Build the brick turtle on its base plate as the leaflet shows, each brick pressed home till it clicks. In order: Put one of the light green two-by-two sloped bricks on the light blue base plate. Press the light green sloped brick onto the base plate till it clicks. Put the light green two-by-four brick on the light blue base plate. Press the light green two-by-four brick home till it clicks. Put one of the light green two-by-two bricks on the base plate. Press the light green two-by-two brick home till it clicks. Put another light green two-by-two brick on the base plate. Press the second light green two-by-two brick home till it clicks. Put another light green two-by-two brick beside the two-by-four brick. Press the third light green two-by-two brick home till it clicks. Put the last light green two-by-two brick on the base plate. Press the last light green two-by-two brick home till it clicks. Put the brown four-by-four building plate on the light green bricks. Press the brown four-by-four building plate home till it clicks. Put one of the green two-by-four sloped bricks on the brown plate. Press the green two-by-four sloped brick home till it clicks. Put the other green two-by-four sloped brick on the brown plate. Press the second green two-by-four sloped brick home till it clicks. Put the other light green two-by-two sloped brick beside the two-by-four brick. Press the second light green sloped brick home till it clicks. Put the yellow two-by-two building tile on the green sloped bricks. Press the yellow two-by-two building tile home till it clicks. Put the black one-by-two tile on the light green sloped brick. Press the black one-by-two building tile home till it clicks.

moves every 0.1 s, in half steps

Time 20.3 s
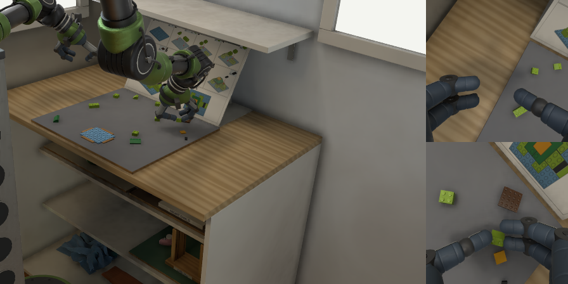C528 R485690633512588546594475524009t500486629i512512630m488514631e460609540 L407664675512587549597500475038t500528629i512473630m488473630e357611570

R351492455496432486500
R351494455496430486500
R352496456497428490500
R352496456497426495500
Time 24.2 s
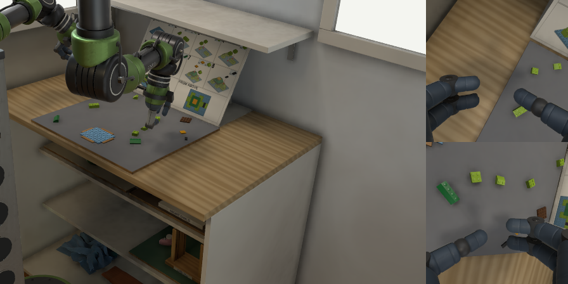C528 R474679609503588548530453583021t500480630i512519631m488518631e448613517 L407664675512586549597500475038t500528629i512473630m488473630e357612570

R475516541460552510500
R471524545454560509500
R470528546452566506500
R468534547452568501500
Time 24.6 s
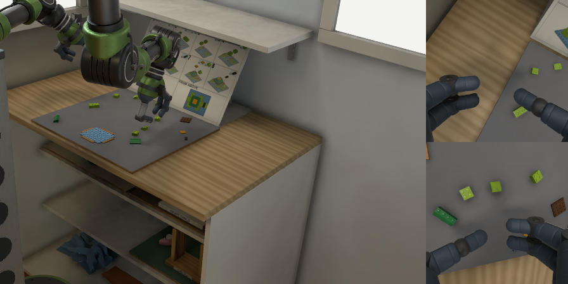C528 R470683616510597524557475578021t500480630i512519631m488518631e452611534 L407664675512587549597500475038t500528629i512473630m488473630e357612570

R467538546453568496500
R471542541461558493500
R476540533471544494500
R485530521484528496500
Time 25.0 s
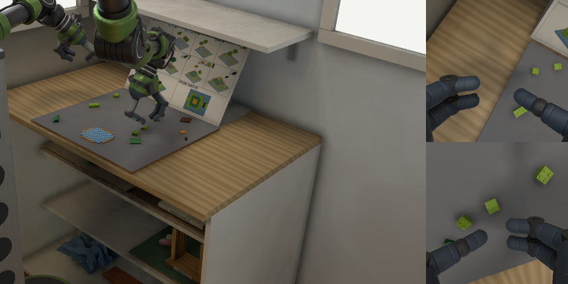C528 R466690622516599498579489560021t500480630i512519631m488518631e455604554 L406664675512587549597500475038t500528629i512473630m488473630e357611570

hold
hold
hold
R501500497500500500500
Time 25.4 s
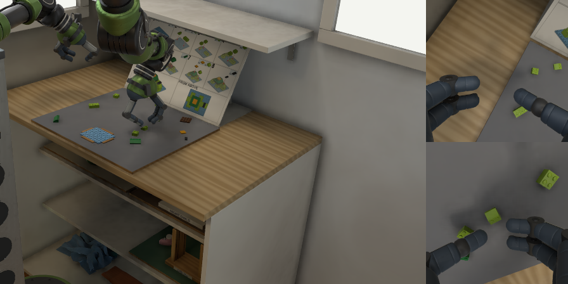C528 R465692623516598493583490555021t500480630i512519631m488518631e455602558 L406664675512587549597500475038t500528629i512473630m488473630e357611570

hold
hold
hold
hold
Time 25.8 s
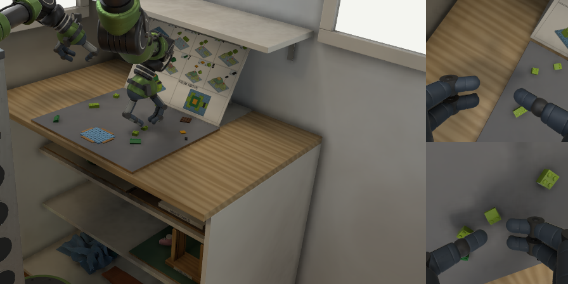C528 R465692623516598493583490555021t500480630i512519631m488518631e455602558 L406664675512587549597500475038t500528629i512473630m488473630e357611570

hold
R497512499
R497526502
R497532502
